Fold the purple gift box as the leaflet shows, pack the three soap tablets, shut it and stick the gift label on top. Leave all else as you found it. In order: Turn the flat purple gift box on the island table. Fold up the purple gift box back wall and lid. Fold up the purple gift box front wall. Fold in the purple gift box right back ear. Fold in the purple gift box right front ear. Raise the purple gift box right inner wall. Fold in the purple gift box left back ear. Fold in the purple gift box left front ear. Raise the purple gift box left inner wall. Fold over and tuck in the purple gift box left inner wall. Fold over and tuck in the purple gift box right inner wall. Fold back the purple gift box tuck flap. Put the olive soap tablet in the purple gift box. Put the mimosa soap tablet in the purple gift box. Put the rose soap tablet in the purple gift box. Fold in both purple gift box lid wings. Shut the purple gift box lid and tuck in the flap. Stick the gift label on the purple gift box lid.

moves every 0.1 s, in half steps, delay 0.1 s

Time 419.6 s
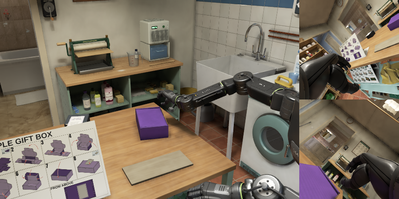C524 R510651587455567559459426553026t513520605i517559605m504559605r490559602l477561592e614615553 L529642386462591519581542460048t513491604i517430605m503430605r489429603l477428592e606608305

B520527493
B513518496
B507509498
hold
hold
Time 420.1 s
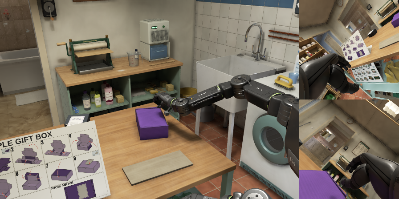C524 R505651579456567560460426554026t513520605i517559605m504559605r490559602l477561592e607615541 L520642377463591520581542458048t513491604i517430605m503430605r489429603l477428592e594608294

hold
hold
hold
hold
hold
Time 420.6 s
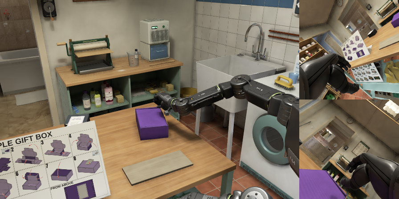C524 R505652580456567559460426554026t513520605i517559605m504559605r490559602l477561592e607615541 L520641378463591519581542458048t513491604i517430605m503430605r489429602l477428592e594608294

hold
hold
hold
B501500500
B504502499
B511505498
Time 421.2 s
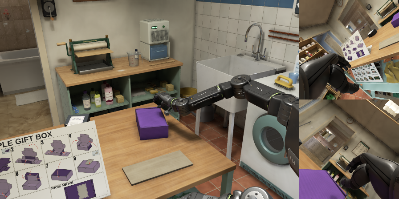C524 R506652580455567559460426554026t513520605i517559605m504559605r490559602l477561592e607615541 L521641378463591519581542458048t513491604i517430605m503430605r489429603l477428592e594608294

B518509497
B525513496
B532516495
B539519494
B544521493
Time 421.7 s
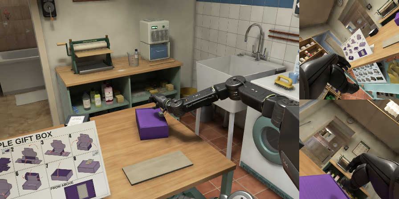C524 R498652577456567560461426554026t513520605i517559605m504559605r490559602l477561592e598615537 L510641375463591520580542457048t513491604i517430605m503430605r489429603l477428592e582609290

B549524492
B553526491
B558529490
B561530490
B564531490
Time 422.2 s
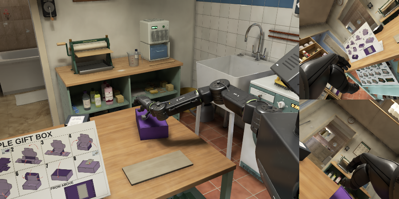C524 R477652569458567561462426555026t513520605i517559605m504559605r490559602l477561592e576615526 L483641367463591521579542455048t513491604i517430605m503430605r489429602l477428592e553608280

B565531490
B566532489
B566532489
B565532489
B564531490
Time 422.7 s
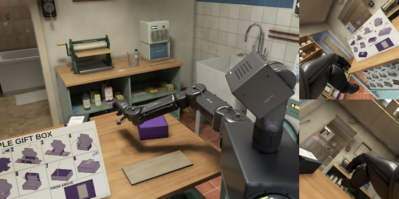C524 R449652560460567563464426557026t513520605i517559605m504559605r490559602l477561592e547615513 L448641358464591522577542452048t513491604i517430605m503430605r489429602l477428592e514608268

B562530490
B558529491
B554527491
B550524492
B545522492
